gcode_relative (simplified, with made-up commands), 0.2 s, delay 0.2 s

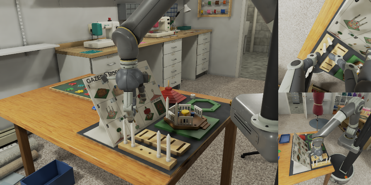R 230 504 167, 0 0 -100, 99 -15 0, 24, tips 0 -25 176, 30 125 157, 0 22 178, -30 125 157. Base. Camera -574 468 527, 94 1 -33, -1 -100 -4

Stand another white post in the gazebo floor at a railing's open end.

G91 G1 X0.0 Y0.3 Z-10.3 A0.0 B0.0 C0.0 S24.1
